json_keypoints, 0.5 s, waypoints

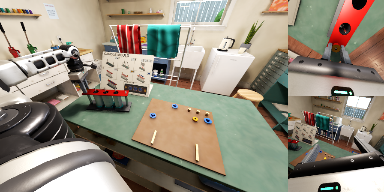R 394 -161 457, 74 67 -7, 63 -66 40, 110. L 242 639 134, 0 0 -100, -67 -75 0, 26. Base. Head 41 38. Camera 105 57 458, 60 52 -61, 66 -75 0
{"right": {"points": [304.6, -240.9, 465.9, 352.8, -118.0, 431.3, 434.8, -204.2, 483.7]}, "left": {"points": [241.9, 639.1, 253.9, 226.4, 622.1, 133.9, 257.3, 656.7, 133.9]}, "base": [0.0, 0.0, 0.000], "head": [0.719, 0.656]}

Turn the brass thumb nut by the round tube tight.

{"right": {"points": [304.6, -241.0, 465.8, 352.8, -118.1, 431.2, 434.8, -204.3, 483.7]}, "left": {"points": [241.2, 640.0, 253.9, 234.1, 633.0, 133.9, 249.4, 646.0, 133.9]}, "head": [0.717, 0.656]}
